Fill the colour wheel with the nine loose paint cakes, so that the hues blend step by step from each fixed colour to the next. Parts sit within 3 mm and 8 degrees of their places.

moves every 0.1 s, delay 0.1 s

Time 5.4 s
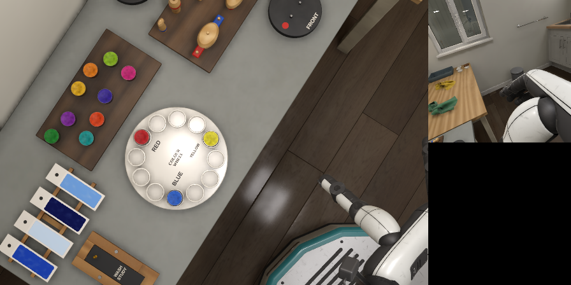C586 R567748260479566572595497531136t521485675i530648677m506649678r482650673l460647646e620670136

hold
Ri499500500m500497500
Ri497500500m500473498r500485502l500497502
Ri494500500m501438479r501441491l502469509
Ri493500499m502424446r502417458l509424494
Rm503446440r503431425l510415454
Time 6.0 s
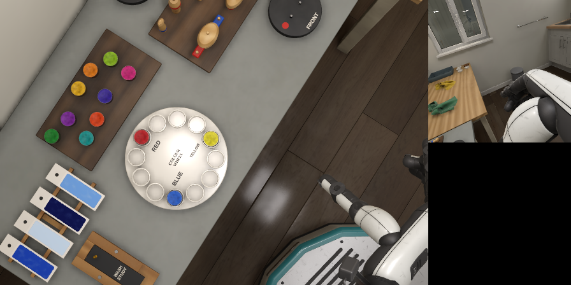C586 R567748260479566572595497531118t521484675i525648677m506599665r483606670l462625654e620670136

Rm502478458r502470435l506447436
Rr501494467l501487452
Rm500498491r501500492l500501479
Rm500500493r501500497l501501493
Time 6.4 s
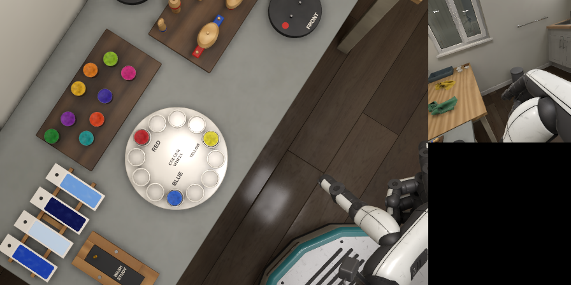C586 R567748260479566572595497531097t521484675i522643678m509562611r485557596l469555591e620670136

B505500500
Rl501501498 B516501500
B526501500
B527501500
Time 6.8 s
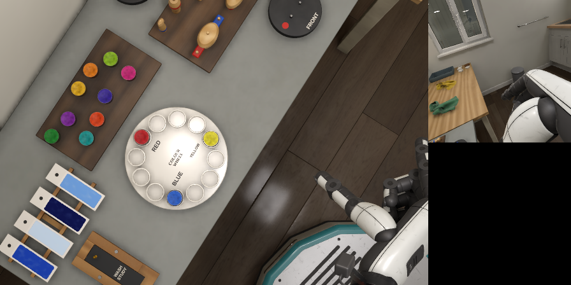C586 R564748262478566572595497532097t521484675i522643678m509562605r486557594l470556586e618670137

B516500500
hold
hold
hold
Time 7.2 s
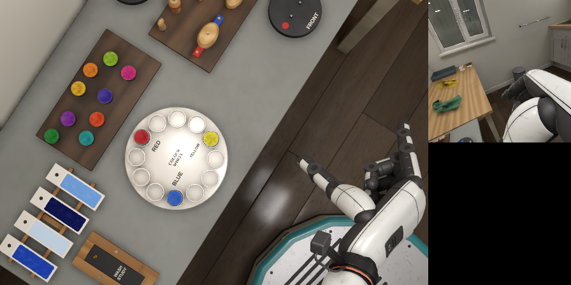C586 R559748267479566572595496531097t521484675i522643678m509562605r486557594l470556585e612670143

hold
hold
R491503503499500500500t500504501i500497500
R482507505t500510501i500492500
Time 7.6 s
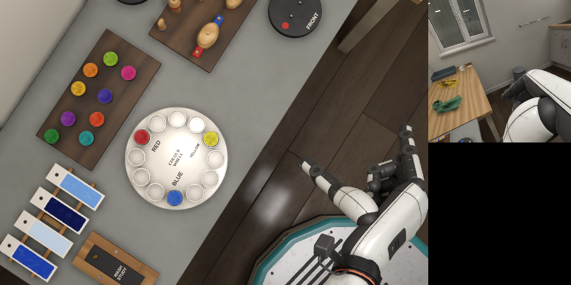C586 R559748266479566572595497531097t521484675i522643678m509562605r486557594l470556585e613670142

R472512508498500499500t500514501i500492499
R466514510497499499500t500513500i500494498
R461516511t500512500i500492499
R461517511498499500500t500512500i500488500
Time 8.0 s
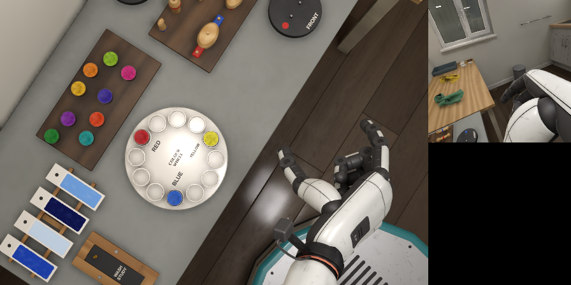C586 R546754270479569570595496532075t522501677i522632678m509562605r486557594l470556585e602666153

R460519511498499500500t500513500i500486500
R460519511498499500500t500512500i500487500
R460520511498499500500t500511500i500487500
R461520511497499500500t500510500i500488500
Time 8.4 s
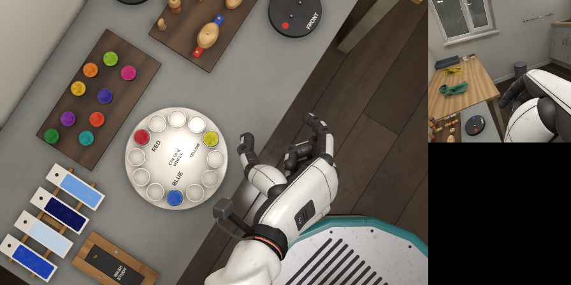C586 R529762275480571567595496532051t522516677i522615678m509562605r486557594l470556585e585665167

R460521511497499500500t500510500i500488500
R460522511498498500500t500509500i500490500
R460523511498498500500t500509500i500496500
R461523511498499500500t500508500i499496500
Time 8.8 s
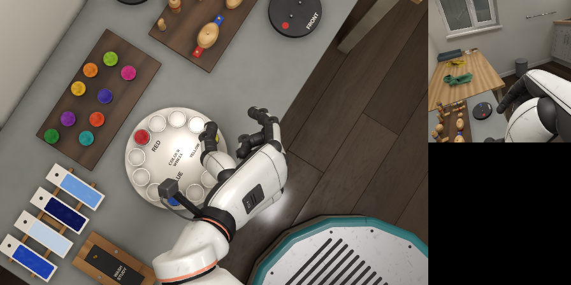C586 R511772279481574565595496532032t522528677i522601678m509562605r486557594l470556585e567670177

R460524511498499501500t500504499i500494499m500500499r500500499l500500499
R460525511498498501500t499500500i500499500m500500501r499500500
R461525511498498500500t500502500i500498500m500500501
R460526511498498500500t501511498i501490498m500500497r500501497l500500497
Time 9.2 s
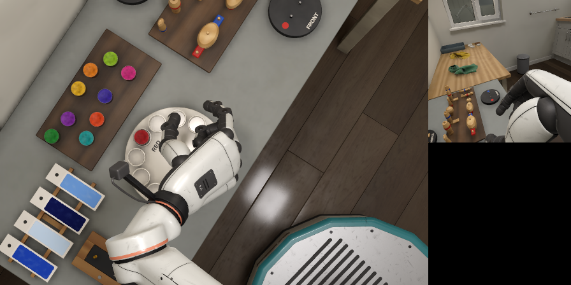C586 R493784284481576562594496533025t521533676i522598678m509562605r486557593l470556584e550678186

R461526511498499501500t500501500i499500500m500501500r500500501l501500500
R460527511498499501500t500498501m500500501r500500501
R461528511498498500500l500500502
R461529512498498500500
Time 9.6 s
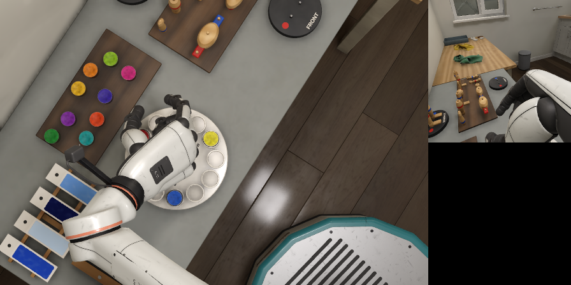C586 R475797289482579559594497534023t521535677i522597678m509562605r486557594l470556584e535692193

R461529512498499501500
R461530511498499501500
R463530511498498501500
R467530510498498501500
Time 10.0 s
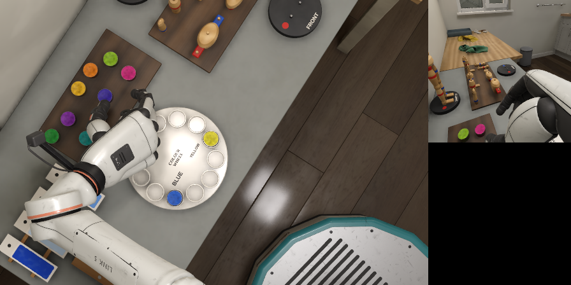C586 R458811293483581556594497534024t521534677i522598678m509562605r486557594l469556585e522712198

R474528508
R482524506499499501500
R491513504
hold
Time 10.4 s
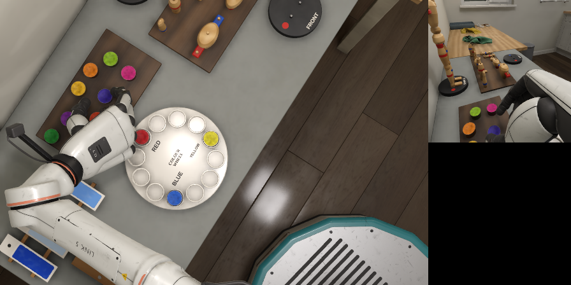C586 R448823296483583553594497535024t521534677i522598678m509562605r486557594l469556585e514732201

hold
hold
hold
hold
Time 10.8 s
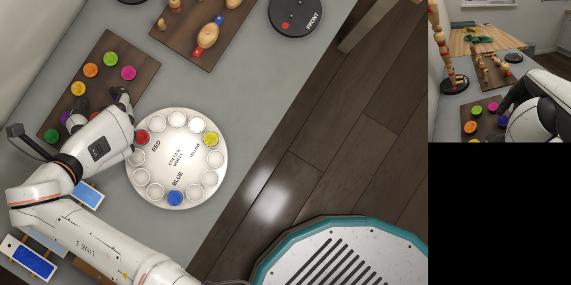C586 R447823296482582554594498535024t521534677i521598678m509562605r486557594l469556585e514733201

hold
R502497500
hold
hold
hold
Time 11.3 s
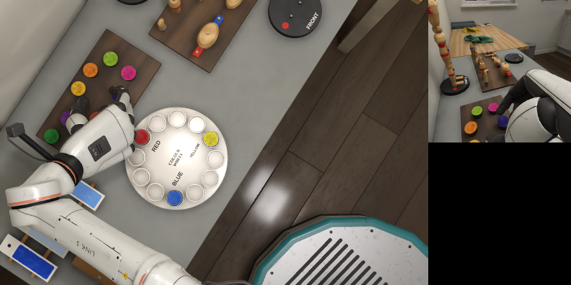C586 R447822296481582554594498535024t521534677i521598678m509562605r486557594l469556585e514732201

R511505503501495500500t500503499i500498500
R520511505502490500500t500506499l501500499
R524513505502488501500t500510498i500494499m500500497r500500497l501500497
R520511503502489501500t500501500i500499500m500501500r501500500l501500500
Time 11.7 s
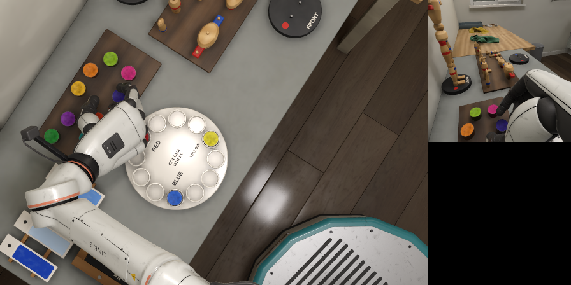C586 R452826298476581553590497544019t522538676i522596678m509562605r486557594l470556584e517726202

R513506501501493500500t500503499i500495499m500500499r500500499l500500499
Rt500495501i500501501m500500502r500500502l500500502
hold
hold
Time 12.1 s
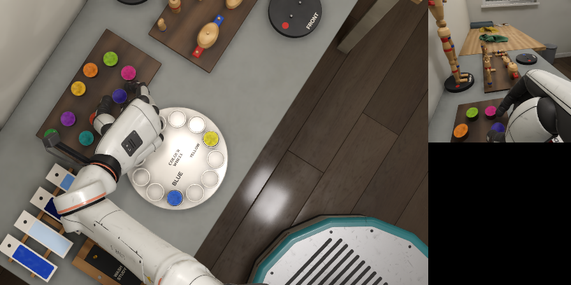C586 R456828299471580552586497552017t521540676i522594678m509561604r486557593l470556584e520719202

R502500499500500500500
hold
R501504500t500505500i500494499
R501512499
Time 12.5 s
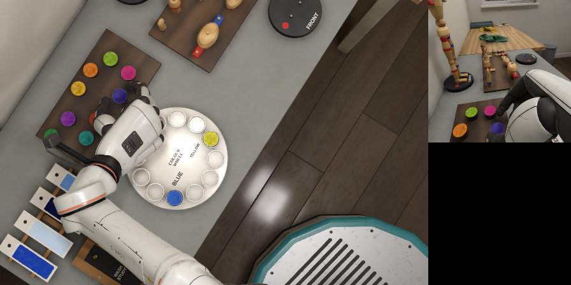C586 R456828298471580552586497551020t521537676i522595678m509561605r486557594l470556585e520719202

R502515499t500505500i500495500
R502508500t500504500i500497500
R502503500t500501500i499500500
Rt500504499i500496499m500500498r500500497l501500498
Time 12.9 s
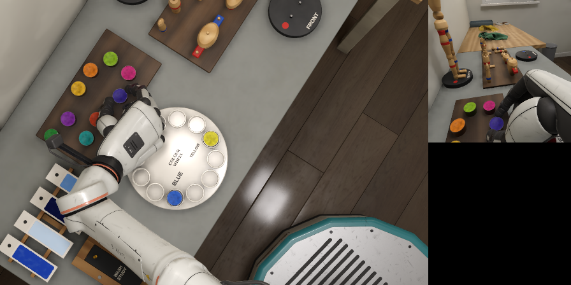C586 R456833298471580552586497551012t522542677i522590678m509562605r486557594l470556585e519722203

R501498499t500506498i501494498m500499495r500500496l501500496
R501496500r500500496
R501489500t500507498i501493498m500500495r500500496l501501496
R501478500m500500495r500500496l501501496
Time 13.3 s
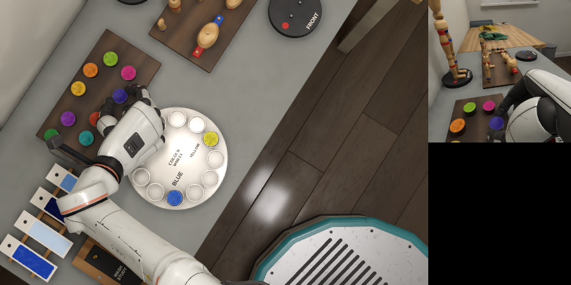C586 R456833298471580552586497551011t521543676i522589678m509561601r486557590l470556581e519721203

R503476494500499500500r500500496
R507487485500497500500m500500496r500501496l500501497
R512496474500495500500m500500496r500501496l500501497
R516497464500495500500
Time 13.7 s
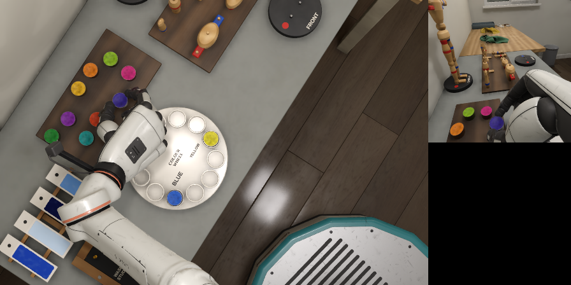C586 R458826294470580551584497554011t521543676i522589678m509561595r486557585l470557577e522714200

R518496457499494500500t501507499m500501496r499501497l500501497
R519498453499494499500
R520499452499494499500m500501497r499502498l500501498
R519500453499494499500m500502498r500502498
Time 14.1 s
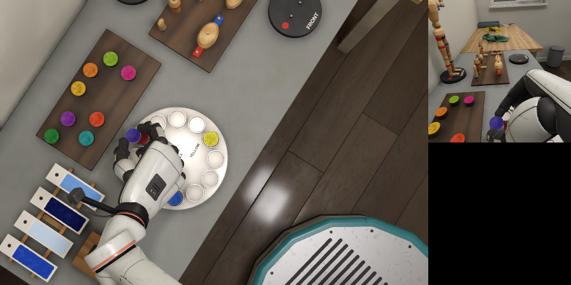C586 R465825275465581548579497562011t521543676i522589678m510562591r486558581l469559573e526701192

R519501454499494499500
R518502457499494499500r500502499
R515503465499495500500
R511503474499495500500
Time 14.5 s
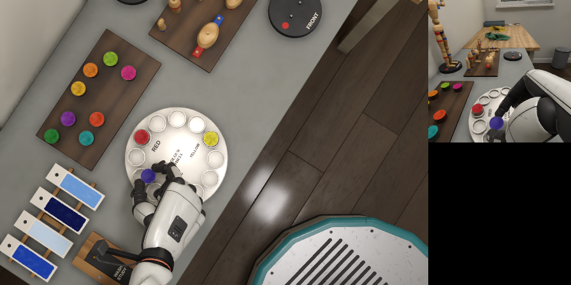C586 R473825255461581544572497569012t521543677i522589678m510564589r486560580l469559573e531692183

R507502485
R504501494
hold
R501499500499499500500
